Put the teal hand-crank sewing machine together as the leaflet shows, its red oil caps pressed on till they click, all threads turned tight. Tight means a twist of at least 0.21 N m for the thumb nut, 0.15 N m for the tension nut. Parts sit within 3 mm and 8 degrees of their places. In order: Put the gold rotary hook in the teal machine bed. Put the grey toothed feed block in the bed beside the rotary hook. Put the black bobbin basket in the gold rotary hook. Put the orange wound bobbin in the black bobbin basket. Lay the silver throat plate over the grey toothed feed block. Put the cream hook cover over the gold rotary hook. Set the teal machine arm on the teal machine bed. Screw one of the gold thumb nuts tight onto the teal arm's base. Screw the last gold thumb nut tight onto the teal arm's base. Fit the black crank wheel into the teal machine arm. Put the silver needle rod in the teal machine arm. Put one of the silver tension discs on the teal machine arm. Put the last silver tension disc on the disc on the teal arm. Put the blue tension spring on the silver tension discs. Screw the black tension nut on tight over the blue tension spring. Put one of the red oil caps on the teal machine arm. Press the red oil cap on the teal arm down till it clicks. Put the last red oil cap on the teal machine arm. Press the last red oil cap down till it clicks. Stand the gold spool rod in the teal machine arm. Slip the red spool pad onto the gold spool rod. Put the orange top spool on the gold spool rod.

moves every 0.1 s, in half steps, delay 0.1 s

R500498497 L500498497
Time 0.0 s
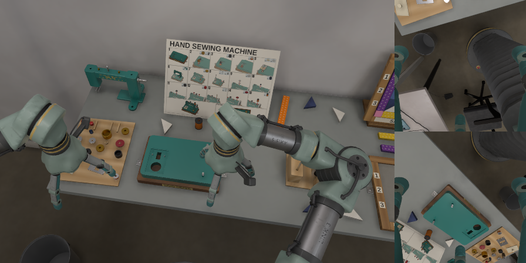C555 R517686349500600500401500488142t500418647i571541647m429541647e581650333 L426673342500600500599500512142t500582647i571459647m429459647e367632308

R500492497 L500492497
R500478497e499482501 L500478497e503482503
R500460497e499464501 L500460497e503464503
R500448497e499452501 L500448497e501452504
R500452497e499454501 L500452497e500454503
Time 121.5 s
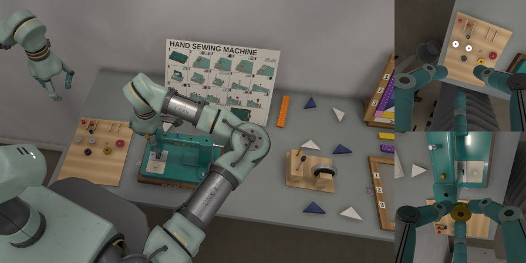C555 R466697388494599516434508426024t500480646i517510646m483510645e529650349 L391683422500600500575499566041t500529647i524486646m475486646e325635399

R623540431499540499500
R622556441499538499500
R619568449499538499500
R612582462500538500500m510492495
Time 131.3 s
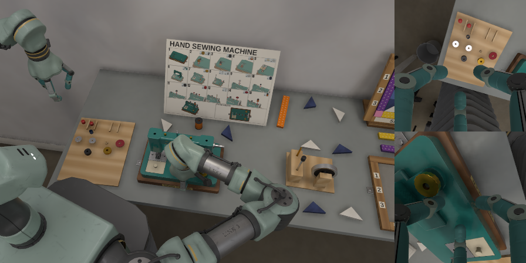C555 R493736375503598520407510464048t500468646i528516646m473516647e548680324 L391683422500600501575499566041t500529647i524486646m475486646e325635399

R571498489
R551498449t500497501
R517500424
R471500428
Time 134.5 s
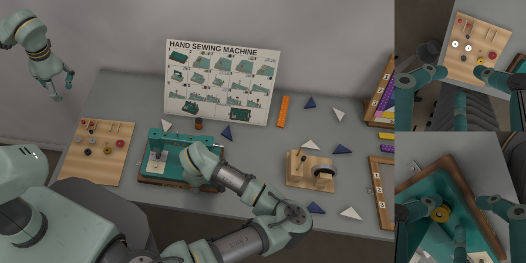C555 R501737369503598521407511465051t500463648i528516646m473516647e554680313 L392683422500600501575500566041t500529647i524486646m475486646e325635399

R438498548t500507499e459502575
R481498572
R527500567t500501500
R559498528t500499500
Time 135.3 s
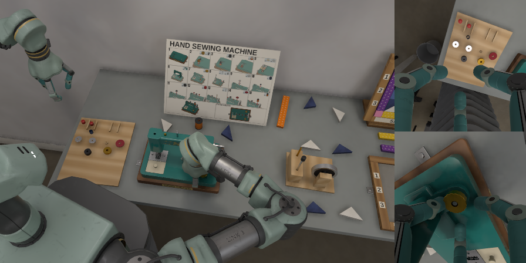C555 R503737377502598520408510462041t500471647i525514646m475514647e552679317 L391683422500600500575500566041t500529647i524486646m475486646e325635399

R518494496486466500500t500507497i493496497m507496497
R506496500487460499500t500515494i483491492m517490492
R501496501489462500500t500501500i500500501m500500501
R501498501493472499500t500496502
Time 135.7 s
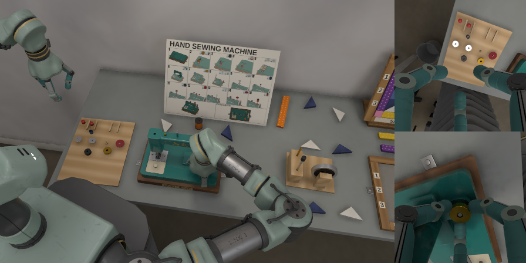C555 R506736376499599513416507446024t500480644i518511644m483510644e553676316 L391683422500600501575499566041t500529647i524486646m475486646e325635399

R500496500497484500500t500494503m495503503
Rt500497501i503501501
Rt500504500i496498500m504498500
R500498497t500505498i494497498m506496498
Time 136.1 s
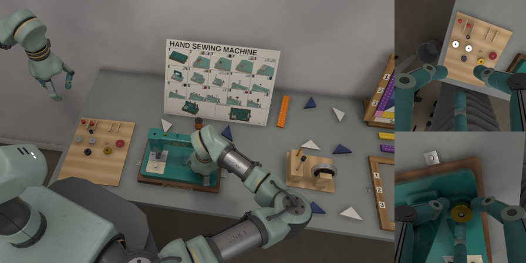C555 R506736376498599511422506438035t500475647i522513647m478513647e553675317 L391683422500600500575500566041t500529647i524486646m475486646e325635399

Rt500515494i482490491m518489491
Rt500503499i495497498m505497498
Rt500510496i485492493m514493493
Rt500517492i477487487m522488487
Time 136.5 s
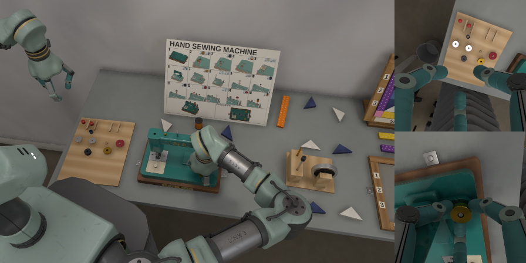C555 R506736376498599511422505438025t500480646i519510646m483510646e553675317 L391683422500600501575499566041t500529647i524486646m475486646e325635399

R499498499500502500500t500520490i473485483m525486483
R499498499500514500500t500518491i475486485m524486485
R499496499500526500500t500519490i473486483m526485483
R499496499500538500500t500521489i471485481m527484481
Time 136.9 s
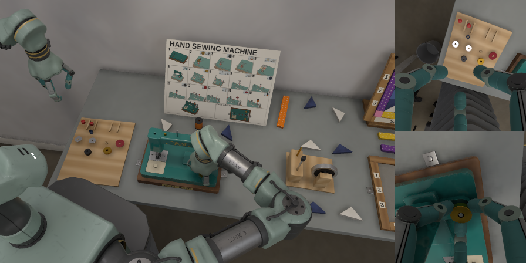C555 R506736376499599511420505440022t500481645i519509646m484510645e553675317 L391683422500600501575500566041t500529647i524486646m475486646e325635399

R499496499500544500500t500521488i470486480
R499496499500546500500t500520489i471487481m525483482
R499496499500546500500t500521489i470487481
R499496499501544501500
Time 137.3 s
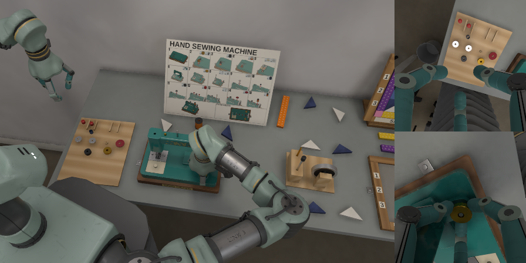C555 R506736376501599510409505460022t500482645i519509646m485510645e552676318 L391683422500600500575500566041t500529647i524486646m475486646e325635399

R497496497501544501500
R497496497501544499500t500520489i470488482
R497496497501544499500
R499496499500532500500
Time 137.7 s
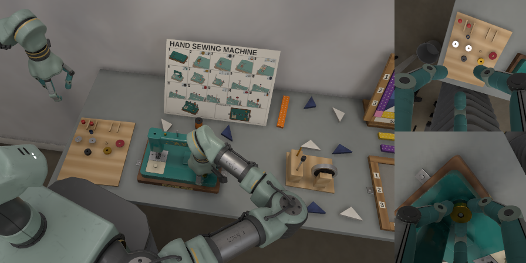C555 R506736376504599510402505483022t500482645i518509646m484510645e552678318 L391683422500600500575500566041t500529647i524486646m475486646e325635399

Rt500519490i471489483m524484483
hold
hold
hold
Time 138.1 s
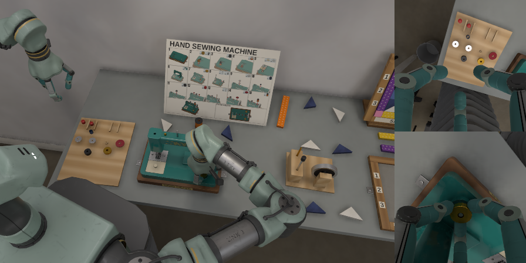C555 R506736376504599510400505494022t500481645i518509646m484509645e551679319 L391683422500600501575500566041t500529647i524486646m475486646e325635399

R499496499501498499500t500510496i485494493m513491493
R499496499501496499500t500499500i500499500m501500500
R499496499504490499500t500499500i501501500m499501500
R499498499506484497500t500498500i502501500m498501500
R500498497504472499500t500498499i501502499m498501499
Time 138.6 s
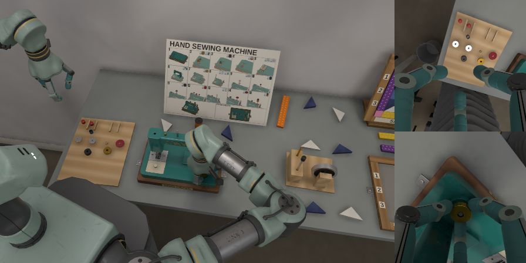C555 R506736376505599510400506492026t500479646i520510646m483510646e551679319 L391683422500600501575499566041t500529647i524486646m475486646e325635399

R500498497503462500500
R500498497500454500500m499501500
R500498497500450500500
R501498496500448500500t500501500
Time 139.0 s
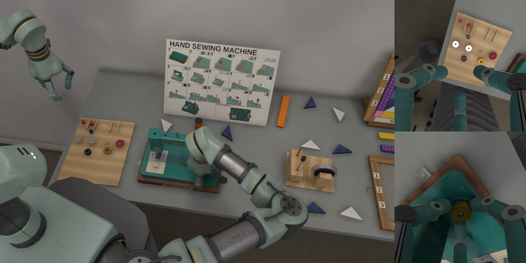C555 R506736377503599513403506475029t500477645i521512646m481511645e552678317 L391683422500600500575500566041t500529647i524486646m475486646e325635399

R503498497500448500500t500499501i500500501m498501501
R503498497497450500500t500498501i501501501
R501498499497456500500m497501501
R500498500497468500500
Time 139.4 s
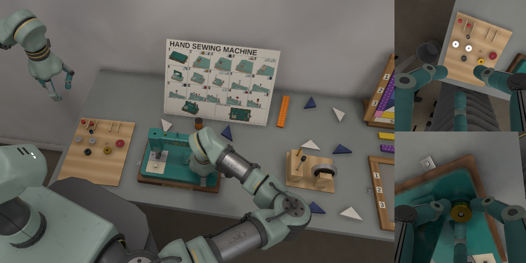C555 R506736376500599513414506450031t500477646i521512646m480512646e553676316 L391683422500600500575500566041t500529647i524486646m475486646e325635399

R499498499497482500500
hold
Rt500503501i497498500m504498500
Rt500504501i496498500
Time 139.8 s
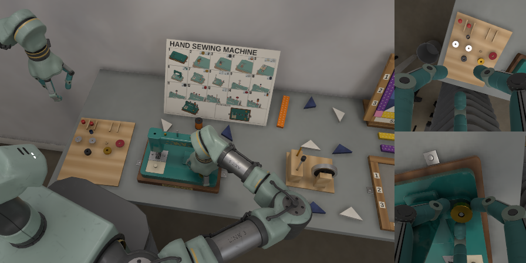C555 R506736377498599511422505438034t500475646i522512646m478512647e553675317 L391683422500600500575500566041t500529647i524486646m475486646e325635399

Ri496498500m505498500
Rt500502498i496498498m504498498
Rt500510495i485492493m513492493
Rt500511494i484491491m514492491
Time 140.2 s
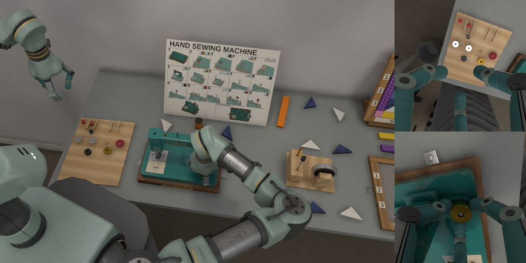C555 R506736376498599511422505438027t500479647i520511647m482510647e553675317 L391683422500600501575499566041t500529647i524486646m475486646e325635399

R501496499t500514494i480489489m518490489
R501496499500506500500t500517491i476486485m522487486
R501496499500514500500t500518491i475485484m523486485
R501496499500520500500
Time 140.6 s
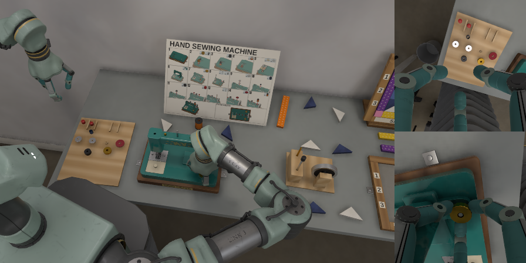C555 R506737376498599510421505439023t500481645i518511646m484510645e553675317 L391683422500600500575500566041t500529647i524486646m475486646e325635399

R500496497500522500500t500520489i472483481m526484482
R500496497501522499500t500523487i469482478m528482479
R501496499503522500500t500525484i466482474m530480475
R503496497501524501500t500525485i466483475m528479476
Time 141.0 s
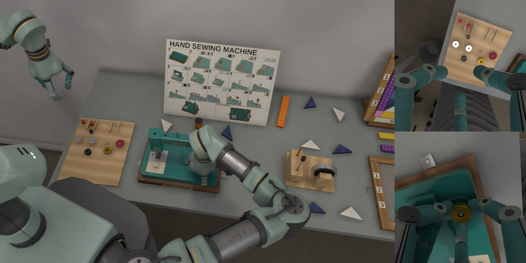C555 R506737376500599510415505448022t500481645i518509645m486511645e553676317 L391683422500600500575500566041t500529647i524486646m475486646e325635399

R503496497501524501500i467483476m526479478
R503496497500524500500
R503496497501524499500
R501496496501524499500t500524486i467484477m524477479
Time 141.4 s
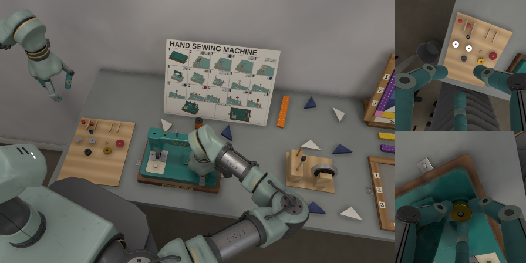C555 R506737377501599510409505458022t500481645i519509645m488512644e552677318 L391683422500600500575499566041t500529647i524486646m475486646e325635399

R501496496501524501500
R501496496501524501500
R503496494501526501500i466487477m522476479
R503496494500526500500
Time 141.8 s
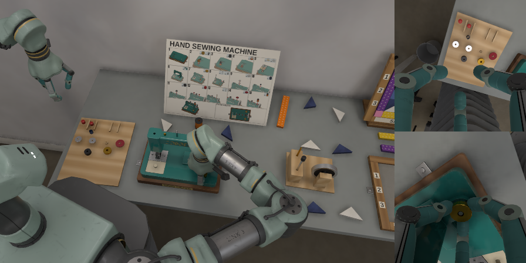C555 R506736377502599511405505469022t500481645i520507645m488512644e552677318 L391683422500600500575500566041t500529647i524486646m475486646e325635399

R503496494500526500500
R501496496500526500500i464488477m523481481
R500496494500526500500
R501496493500526500500i463489475m524481480
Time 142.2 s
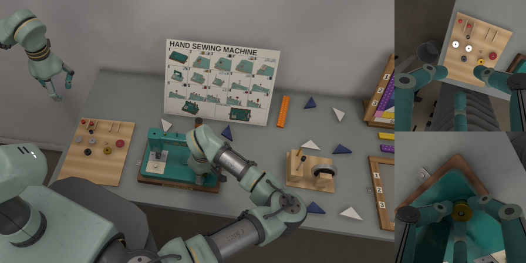C555 R506736377504599510402505481021t500481645i521507646m487508644e551678319 L391684422500600500575500566041t500529647i524486646m475486646e325635399

R501496493500524500500
R501498493500520500500t501524486i461491476m522480481
hold
Rt501524486i460493475m521478481
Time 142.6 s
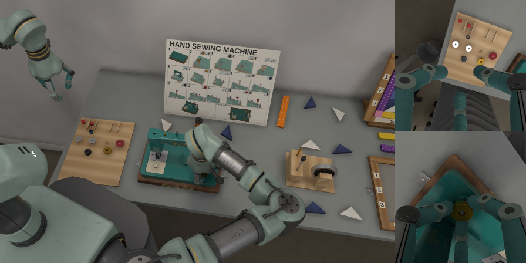C555 R506736377505599510401506491022t500481645i522506646m488509644e551679319 L391684423500600500575500566041t500529647i524486646m475486646e325635399

hold
hold
R500496492500502500500t500513494i477495489m512489492
R500496492501498501500t500499500i500499500m501500500
R500498492503494500500t500498500i501501500m499500500
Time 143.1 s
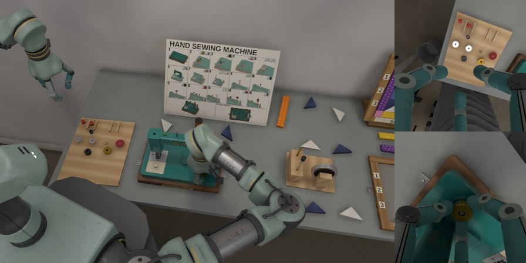C555 R506736377505599510400506492023t500480645i522506646m487511645e551679319 L391683422500600500575500566041t500529647i524486646m475486646e325635399

R499498493504488499500t500498500i503502500m498500500
R500498494504476499500
R501498496504462499500i501501500
R501498496503454500500m501500499
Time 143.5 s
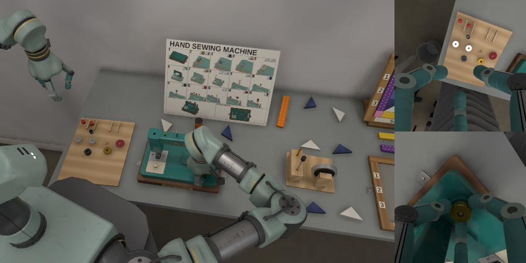C555 R506736376505599512401507485029t500478646i525507646m484511645e551679318 L391683422500600501575499566041t500529647i524486646m475486646e325635399

R501498496500450500500t500500499i499499500m502500499
R500498497500448500500
R501498499500448500500m503500499
R501498499497450500500m503500498
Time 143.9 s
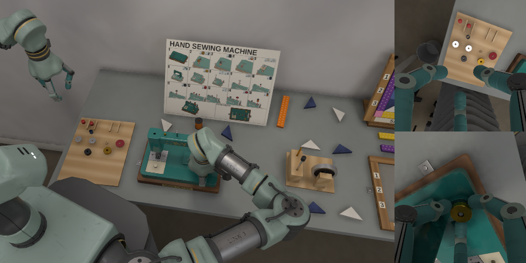C555 R506736376501599513409507459028t500478645i524507646m483511645e553677317 L391683422500600500575500566041t500529647i524486646m475486646e325635399

R503498497494456500500m504500498
R503498497494468500500
Rm505500498
hold
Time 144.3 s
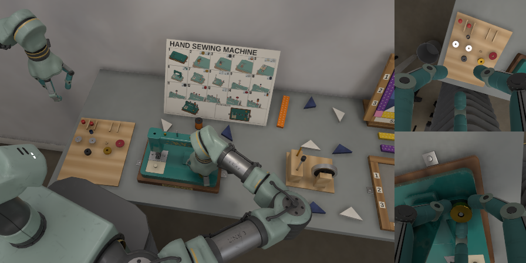C555 R506736376498599511421505439029t500478645i524506646m484512644e553675317 L391683422500600500575499566041t500529647i524486646m475486646e325635399

Rt500500502i494504501m496500502
Rt500501502m495500502
Ri494503500m495500502
Rt500499500i497501499m499499500
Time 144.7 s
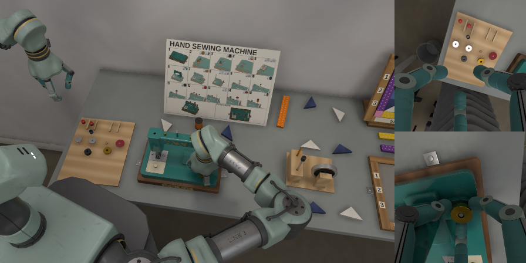C555 R506736376498599511422505438029t500478646i521510647m481512646e553675317 L391683422500600500575499566041t500529647i524486646m475486646e325635399

Rt500507497i488495495m510494496
Rt500517491i476488486m523486487
Rt500526485i466482475m533481477
R499496499t500525484i464481472m533480474
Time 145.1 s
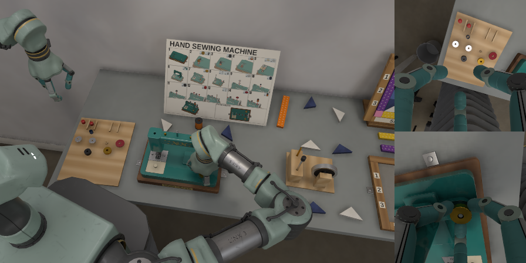C555 R506737376498599510422505438023t500482645i519508646m482511645e553675317 L391683422500600500575500566041t500529647i524486646m475486646e325635399

Rt500524485i465483473
R499494499500506500500i465484474
R497494500501514499500t500524485
R497494500503520500500i464485473
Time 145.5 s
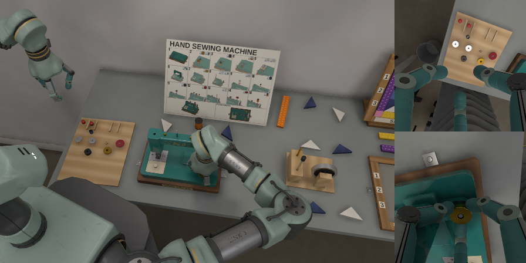C555 R506737376498599510421505439022t500483644i518506645m483511645e553675317 L391683422500600500575500566041t500529647i524486646m475486646e325635399

R499496499503522500500
R499496499503522500500
R499496499503522500500i462488473m531478474
R499496499501524499500
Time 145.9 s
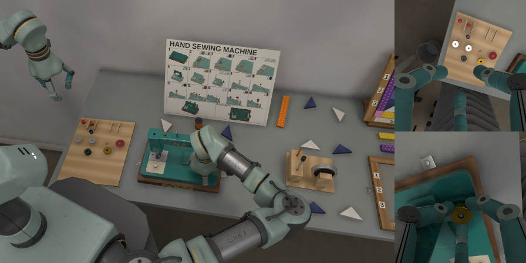C555 R506737376500599510415505448022t500483644i520505645m485512645e553676317 L391683422500600500575500566041t500529647i524486646m475486646e325635399

R499496499501524501500i461490473m529476474
R499496499501524501500
R499496499503524500500i460492473m527474475
R500496497503524500500
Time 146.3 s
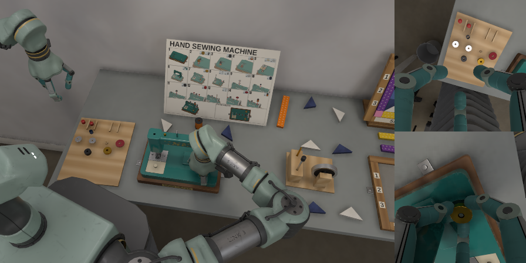C555 R506737376501599510409505458022t500483644i521503645m486514644e552677318 L391683422500600500575500566041t500529647i524486646m475486646e325635399

R500496497501524499500i458494473m526472475
R500496497500526500500
R497496497500526500500i457496472m526471474
R497496497501526501500
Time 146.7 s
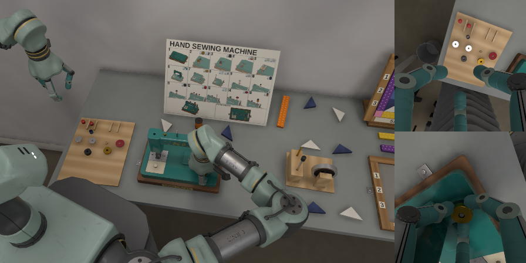C555 R506737377502599510405505470022t500483644i521502645m485511645e552677318 L391683422500600500575500566041t500529647i524486646m475486646e325635399

R496496496503524500500t501523486i456497472m529479475
R496496496503524500500t501522487
R496496496501524501500t501522487i456499473
R496496496501526501500t501521487
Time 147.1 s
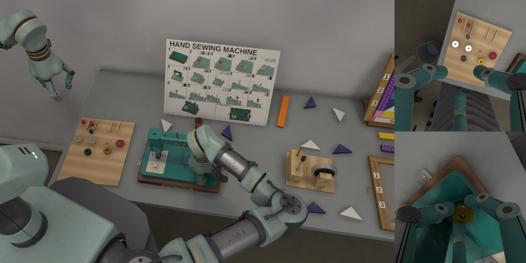C555 R507737377504599510402506482022t500483644i522502645m484508644e551678319 L391683422500600500575500566041t500529647i524486646m475486646e325635399

R496496496501526501500t501521487i456500473
Rt501520488i456501473m527478477
hold
Rt501520488i456502472m530476474
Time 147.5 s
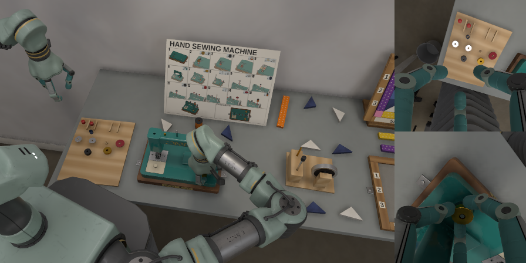C555 R507737376505599510400505492021t500484643i520501645m483510645e551679318 L391683422500600501575500566041t500529647i524486646m475486646e325635399

Rt501521488m531475473
R494494500500502500500t501520488i456503471
Rt501520488i455503471m530475474
Rt501520489i455504471
Rt501515492i461497476m524480482
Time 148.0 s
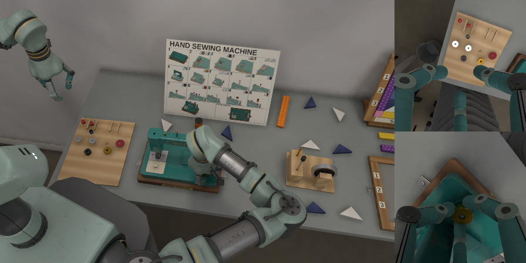C555 R507737376505599510400505493021t500484644i520501645m482510645e551679319 L391683422500600501575500566041t500529647i524486646m475486646e325635399

R494494500500500500500t500505498i489498496m509492496
R494496500500498500500t500499500i501500500m500500501
R496496499503492500500t500498500i502502500m498501500
R497496497506486497500t500499499i501503500
R497498497506472497500
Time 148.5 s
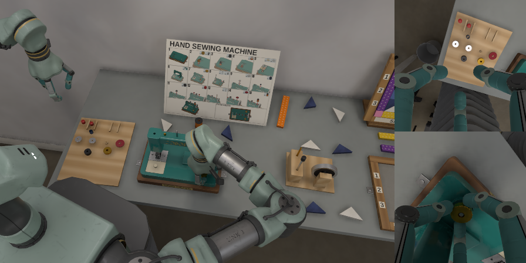C555 R506736376505599510401506491027t500480645i523501645m481510645e551679319 L391683422500600501575500566041t500529647i524486646m475486646e325635399

R500498497504462499500
R500498497503452500500t500502499i499501500
R501498499500450500500t500503499
R501498499500448500500m501500500e507480496
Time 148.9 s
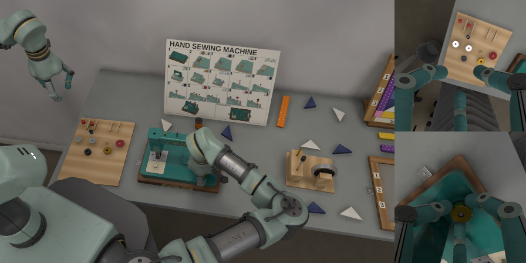C555 R506736376503599513404507472028t500479644i523503645m480511645e552678317 L391683422500600500575500566041t500529647i524486646m475486646e325635399

R501498499500448500500i499500499
R501498499497450500500t500503499
R499498499494454500500i498499499
R499496499494468500500t500502499
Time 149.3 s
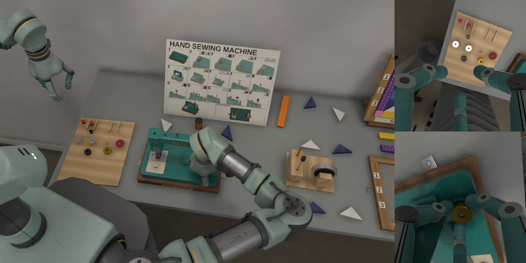C555 R506736377500599513416507447026t500481644i523503645m481511645e553675316 L391683422500600500575500566041t500529647i524486646m475486646e325635399

Ri499499500
hold
Rt500495503i498509502m501500502
R500498497t500494503m502500502
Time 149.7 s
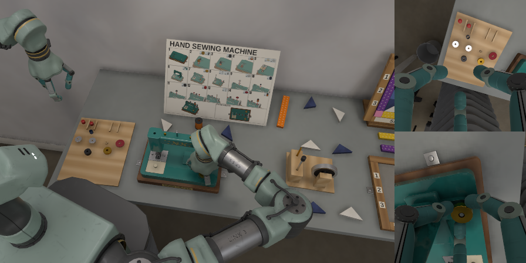C555 R506736377498599511422505438026t500481644i522503645m481511645e553674317 L391683422500600500575500566041t500529647i524486646m475486646e325635399

Rm502499501
Rt500504499i490499497m506497497
Rt500518492i476488487m520488487
Rt500528485i465481475m532482476
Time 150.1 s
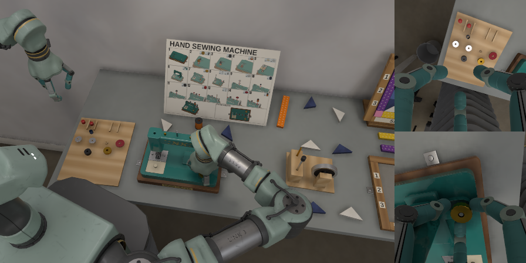C555 R506736376498599510422505438027t500478646i520511647m482510646e553674317 L391683422500600501575499566041t500529647i524486646m475486646e325635399

Rt500526484i464480471m534481472
Ri465480473
Rm532481474
R501494499501506501500i466479473
R501494499501514501500
R501494499501520499500
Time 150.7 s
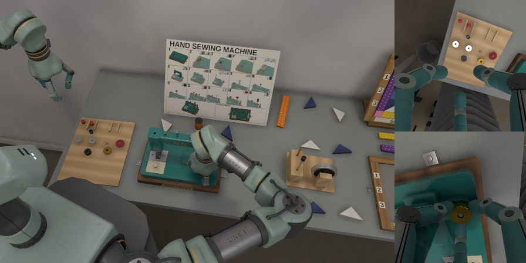C555 R506737376498599510421505439022t500482644i517511645m484510645e553674317 L391683422500600500575500566041t500529647i524486646m475486646e325635399

R501494499501522499500
R501494499501522499500
R501494499501524501500
R501496499501524501500i464482473m530478474
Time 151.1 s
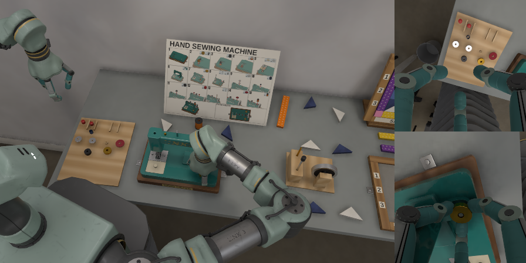C555 R506737376500599511415505448022t500482644i519509645m486511645e553675317 L391683422500600500575500566041t500529647i524486646m475486646e325635399

R501496499500524500500
R503496497501524499500
R503496497501524499500i463484473m528477475
R501496496501524499500
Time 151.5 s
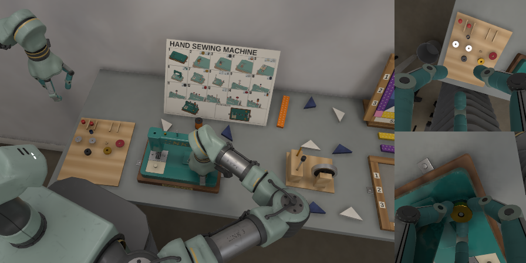C555 R506737377501599510409505458022t500482644i520507645m486512645e552675318 L391683422500600500575499566041t500529647i524486646m475486646e325635399

R501496496500526500500
R501496496501526501500t500524485i462486473m527476475
R501496496501526501500
R501496496501524501500i460487472m527478476
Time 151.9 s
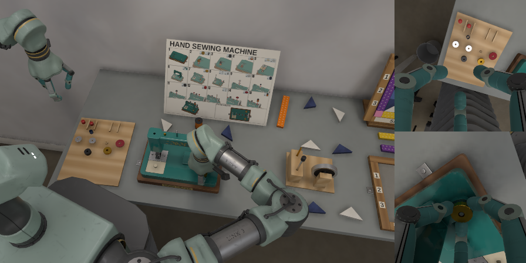C555 R506737377502599510405506470021t500482644i521506645m486509644e552676318 L391683422500600500575500566041t500529647i524486646m475486646e325635399

R501496496500524500500
R501496496500526500500i459489472m527479477
R500496494500526500500
R500496494501526501500
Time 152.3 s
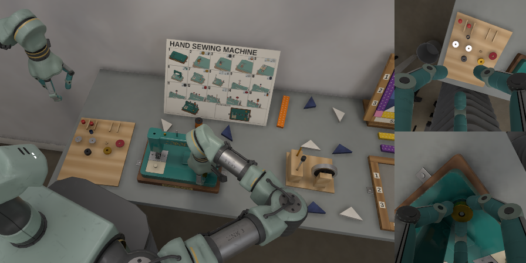C555 R506736377504599510402506481022t500482644i522505646m487509644e552677319 L391683422500600500575500566041t500529647i524486646m475486646e325635399

R500496494501526501500i457491471m525478477
hold
Rt501524485i456493471
hold
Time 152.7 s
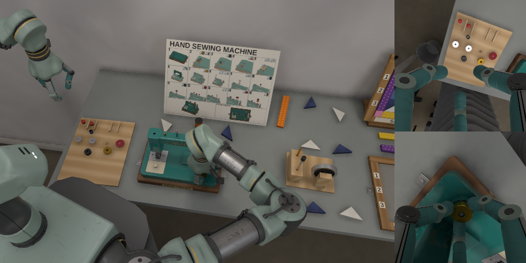C555 R506736377505599509400505492021t500482644i520507645m484506644e551678319 L391683422500600500575500566041t500529647i524486646m475486646e325635399

Rm529482477
hold
R500496497
Rt501518490i470486481m524487484
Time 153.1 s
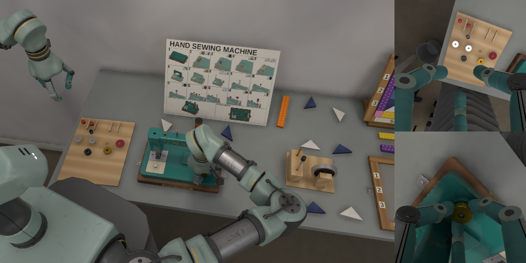C555 R506736376504599509400505493021t500483644i518510645m483505644e551678319 L391683422500600501575500566041t500529647i524486646m475486646e325635399

Rt500506497i488496495m509495496
R500496497501498499500t500499500i501500500m499500500
R500496497504492499500t500498500i502501500m498501500
R500496497506486497500
R500492497508476497500
R500488494510468496500
